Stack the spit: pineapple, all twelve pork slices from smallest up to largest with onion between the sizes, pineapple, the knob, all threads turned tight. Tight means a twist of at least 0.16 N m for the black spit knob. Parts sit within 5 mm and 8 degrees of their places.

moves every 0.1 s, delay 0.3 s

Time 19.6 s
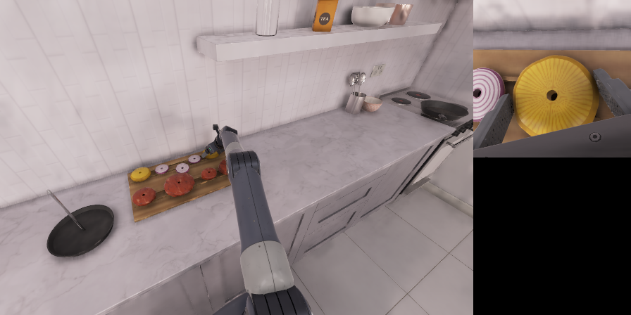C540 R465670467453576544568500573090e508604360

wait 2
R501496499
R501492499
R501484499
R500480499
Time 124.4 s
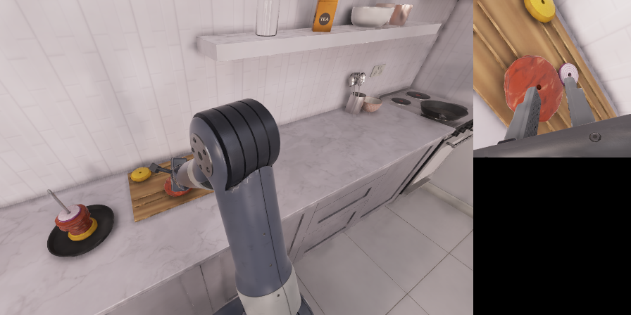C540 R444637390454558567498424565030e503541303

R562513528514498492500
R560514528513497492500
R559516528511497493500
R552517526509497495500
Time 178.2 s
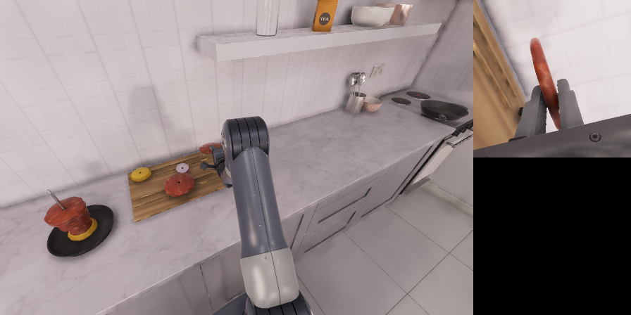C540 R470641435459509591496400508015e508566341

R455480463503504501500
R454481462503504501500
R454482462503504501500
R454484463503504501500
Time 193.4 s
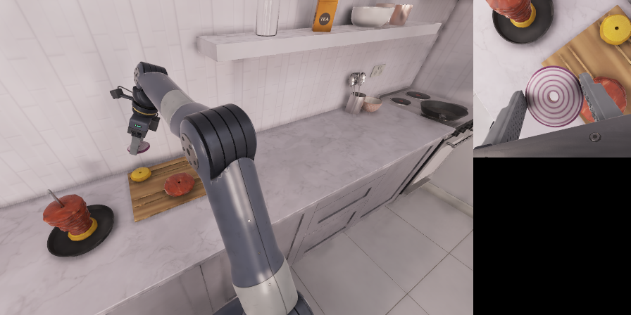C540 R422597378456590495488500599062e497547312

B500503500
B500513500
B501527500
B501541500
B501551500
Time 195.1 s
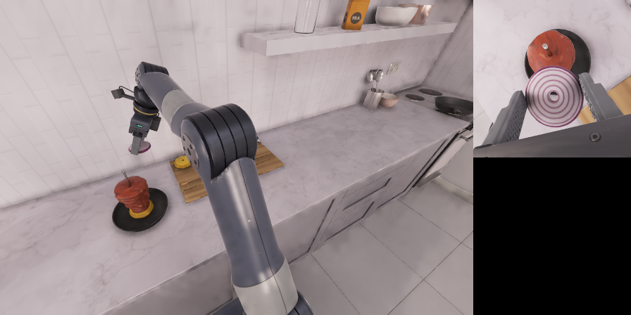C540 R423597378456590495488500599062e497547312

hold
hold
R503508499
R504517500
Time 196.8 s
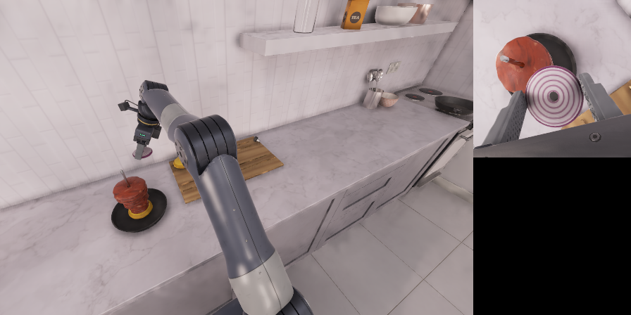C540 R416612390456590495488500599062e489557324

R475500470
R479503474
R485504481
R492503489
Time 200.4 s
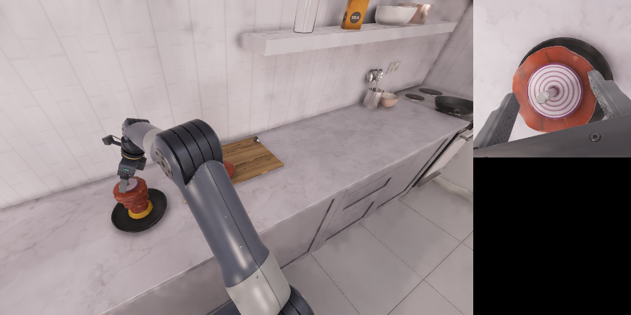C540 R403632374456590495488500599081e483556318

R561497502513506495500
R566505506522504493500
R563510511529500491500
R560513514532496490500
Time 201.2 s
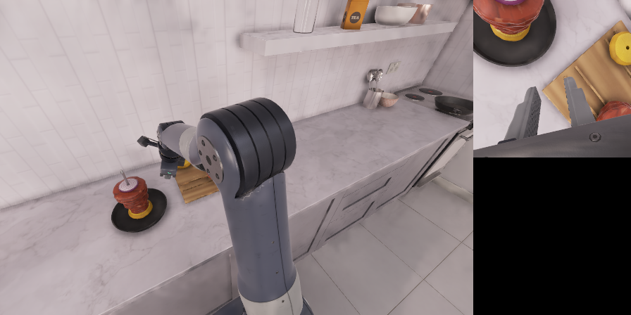C540 R444626379467587537492459591030e507538297

R555522527521505507500
R555525532521503504500
R550527534520498500500
R542530533518493497500
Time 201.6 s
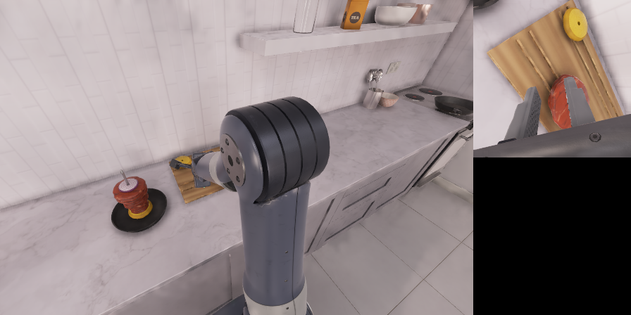C540 R467634388467567567488427567030e513536295

R530529529515491497500
R518525522512491499500
R508521515508493500500
R503511507503496500500
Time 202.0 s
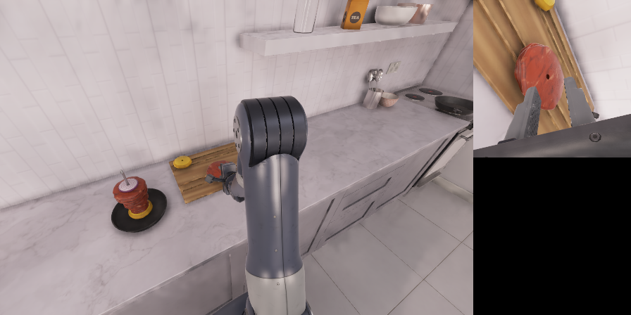C540 R488646402463544582488410543030e516545318

R501503501
R500500499
hold
hold
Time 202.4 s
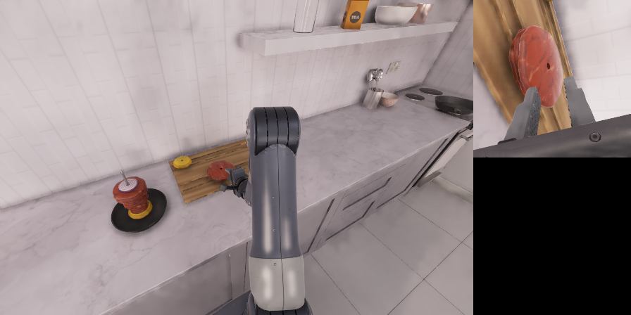C540 R493655409455534582484406530030e521556333

hold
hold
R500499499
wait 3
R500510500
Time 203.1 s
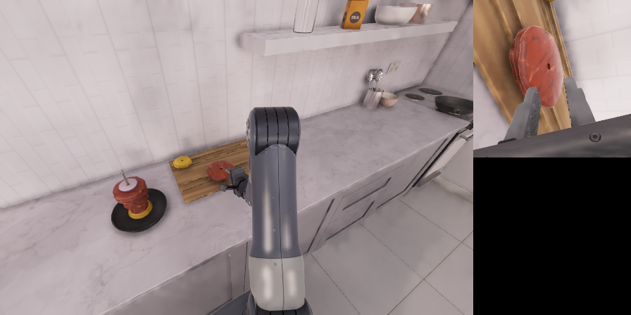C540 R493655409455535582484406531030e521556333

R499519502501500500500
R498521504
R497517504
R497510505
R497505506
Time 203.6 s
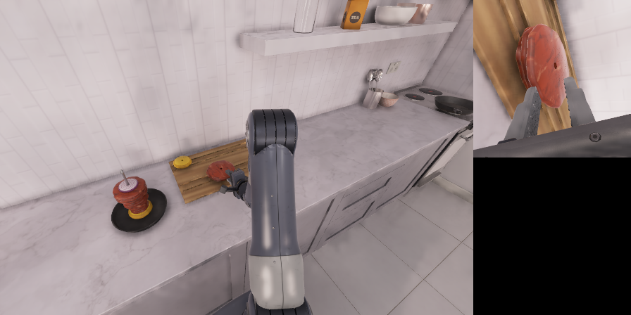C540 R492659410455534582484406530030e520559337

R496502507
R497500505
R498497503
R499495501
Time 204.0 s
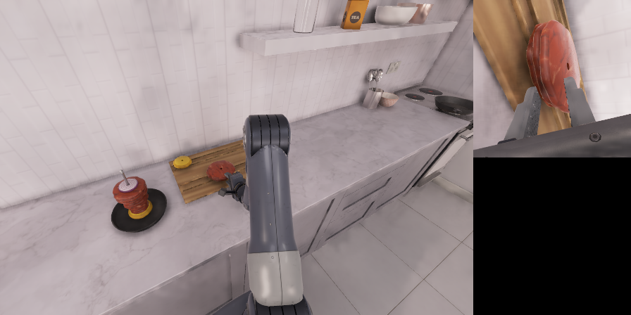C540 R491665412455534583484406530030e519564341

R500492501
R500489501
R499487501
R499488502
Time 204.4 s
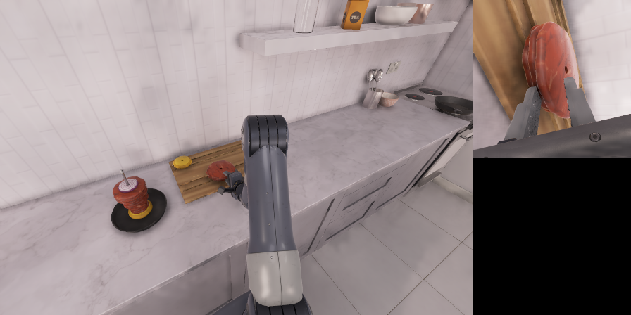C540 R490664414455534583484406530030e518564341

R499492502
R500494502
R500497500
hold
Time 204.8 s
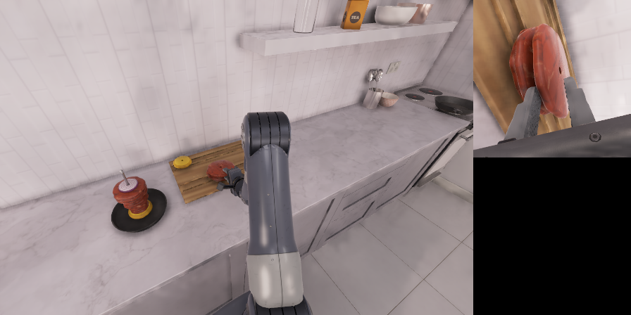C540 R489660415455534583484406530030e519561338

hold
R499496503502500502500
R497493507505500503500
R494494512505500502500
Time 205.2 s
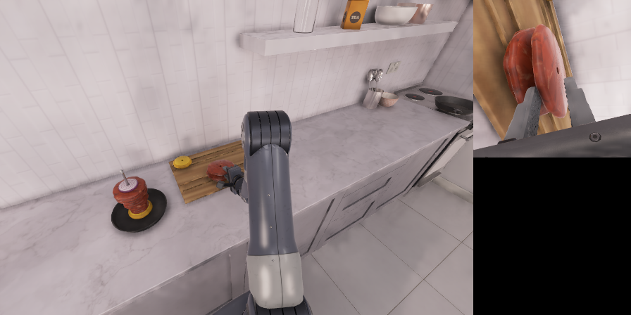C540 R489658416455534583484406530030e518560337

R491496516
R488497521499500500500
R487499524495500498500
R486500525492500496500
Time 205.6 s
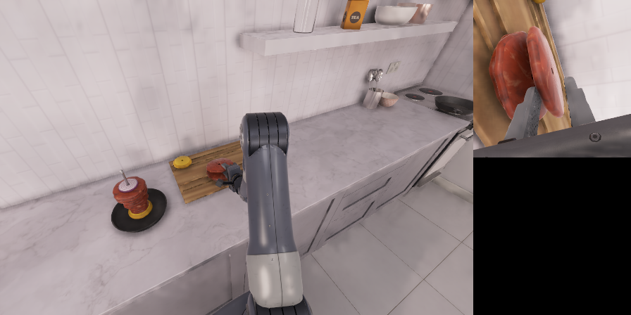C540 R487656420454528584486404525030e518562339

R486502524491500495500
R487504523490500495500
R489507522491500495492
R490509519493500496500
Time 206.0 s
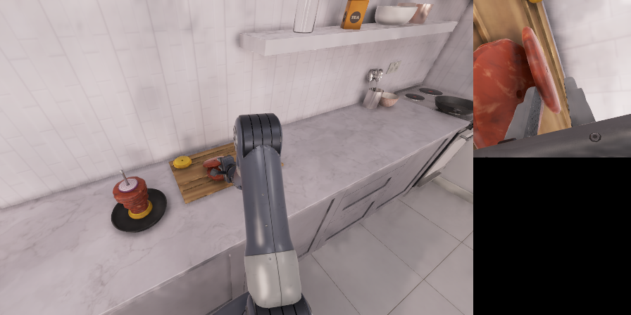C540 R481656430455537581483407533030e514563340

R491511517495500497500
R493508512496500498500
R495505508497499499500
R497502505499499500497
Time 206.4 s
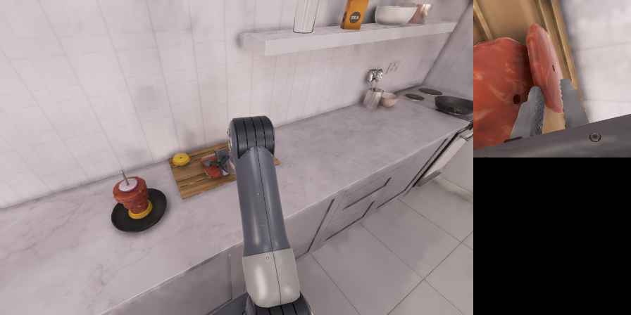C540 R476659440459550576476413544022e511565342

R498500503500500500500
R497499502501500501500
R498497503504500502500
R499494503507500504497
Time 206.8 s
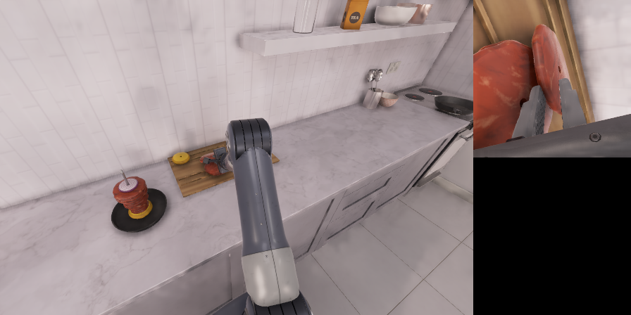C540 R475661442460554574475416547019e510568344

R500491501510500505500
R501489498511500506500
R503487496512500506500
R504487495511500505500
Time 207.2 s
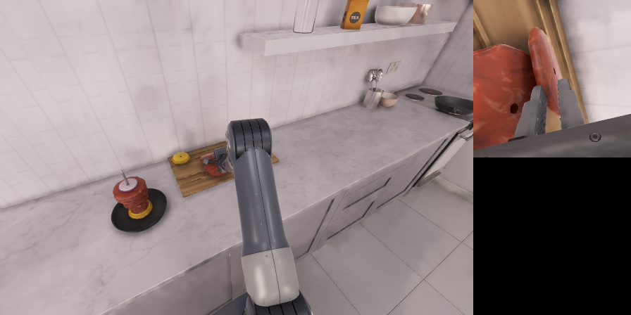C540 R474659443458547578478412541016e510568344

R504488495508500504500
R503491496505500503500
R502495497
hold
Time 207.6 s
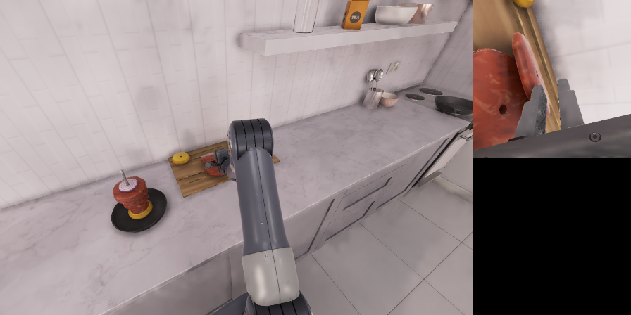C540 R475654441454530584486405526016e511568344

hold
hold
R505500492498500499500
R509501485496500498514
R507503486494500497500
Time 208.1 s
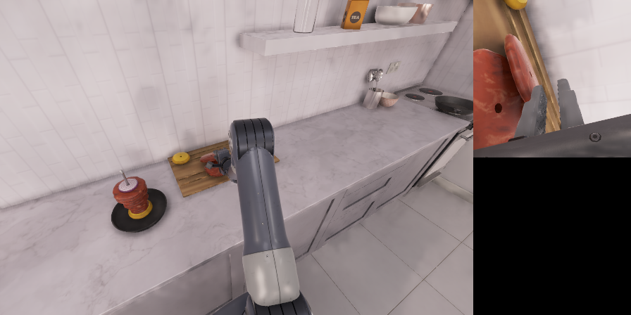C540 R476652440454527585487404524016e512568343

R503508492493500496500
R500512498493500496500
R497515503493500496500
R495513508494500497500
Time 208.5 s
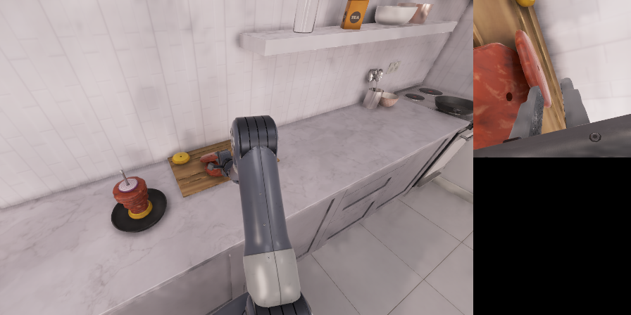C540 R478653436455533583485406529027e513565341

R493508512494500497500
R492504515495500497500
R491500516496500498500
R492499515496500498500
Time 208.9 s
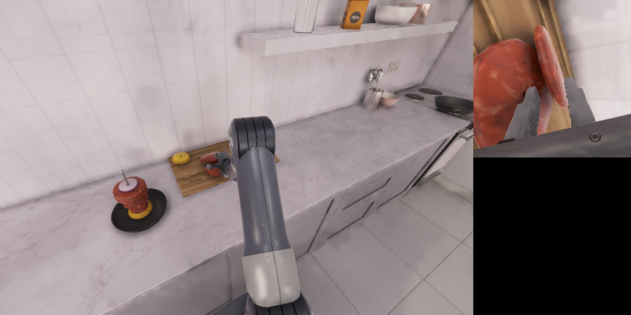C540 R477659438457544579479410538030e512566342

R492500515497500498492
R493501513498500499500
R495502510
R497501507499500500500
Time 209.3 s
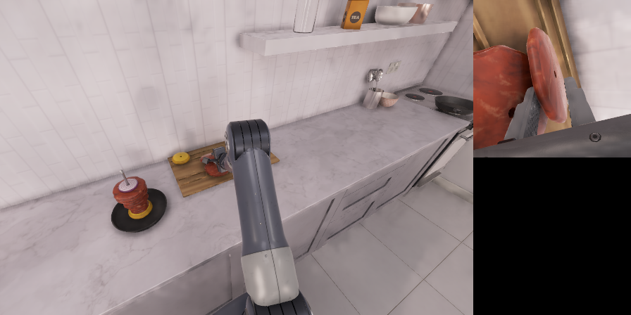C540 R473660445459551576476414545030e509569344

R497499505
hold
R500500500
hold
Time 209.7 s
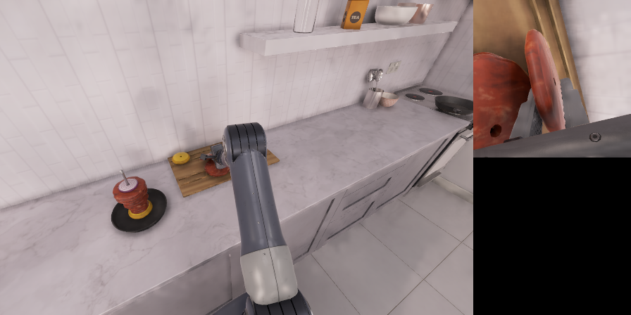C540 R471661449460553574475415547022e508572346

hold
hold
R501498499500500500497
hold
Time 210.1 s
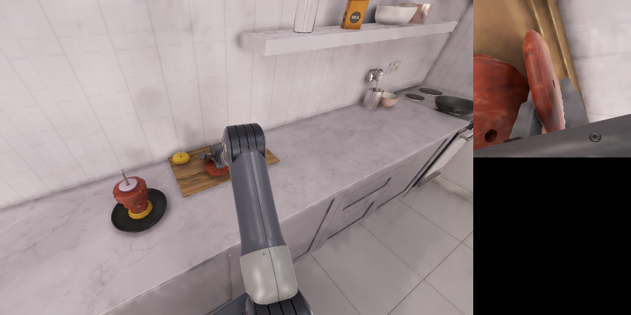C540 R470661450460553574475415547022e508573347

R500498499501500500500
R499496500503500502500
R499493500506500504496
R501490499509500505500
R502487497511500505500
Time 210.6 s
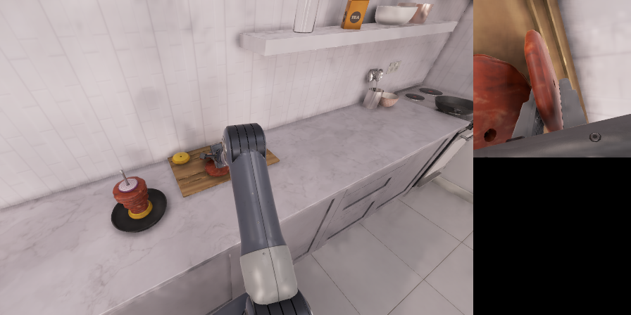C540 R470661450460553575475415547019e508573347

R504485496512500506500
R504486495511500506500
R504487495509500504500
R502489496506500503500
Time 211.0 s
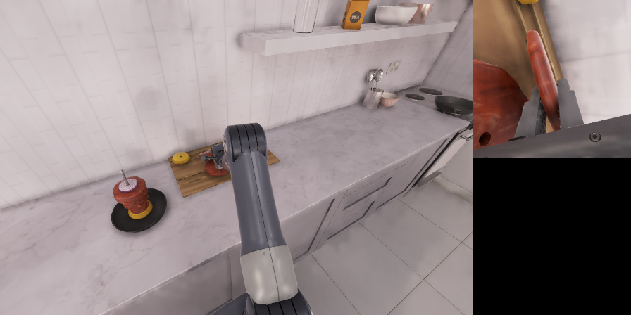C540 R470657450456541580481409536015e508573346

hold
hold
hold
hold
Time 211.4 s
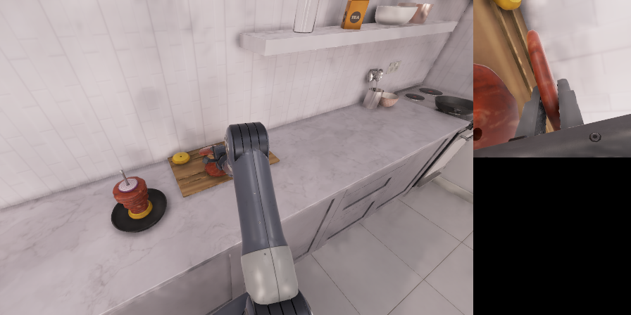C540 R471652448454527584487404524015e509572346

R498487496501498501500
R493474491502494502500
R484464483503490503500
R475461474503487504500
R467460465503484506500
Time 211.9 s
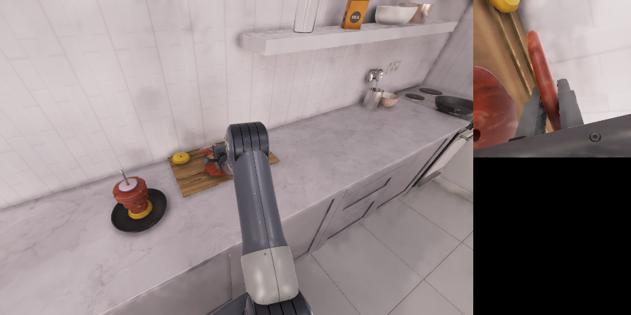C540 R471650448453526584488404523015e510571345

R462463460504482506500
R460467457504481507500
R459470455504480507500
R459473454505480507500
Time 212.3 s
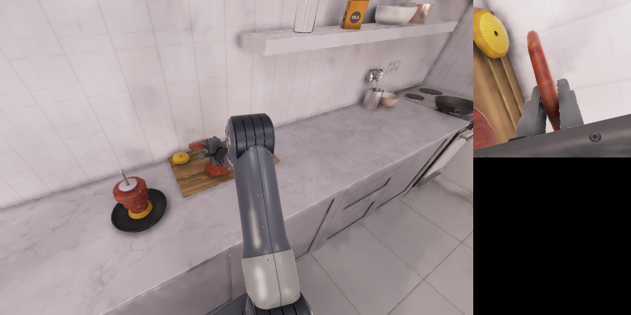C540 R461635437436520574490402517015e510561338

R458475453505480507500
R458477452504480507500
R458478451504480507500
R458481451505480507500
